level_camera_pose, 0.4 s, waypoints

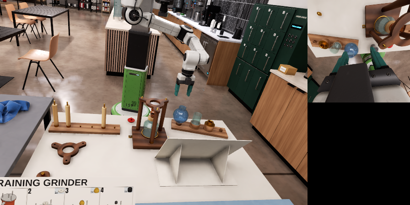R 250 509 1127, 0 100 0, -97 0 -23, 69. Base. Camera 818, 7 47 88, 99 -15 0
R562627532500600500403500477069 B500500500

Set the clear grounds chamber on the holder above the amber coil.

R586641547500600500425500434083
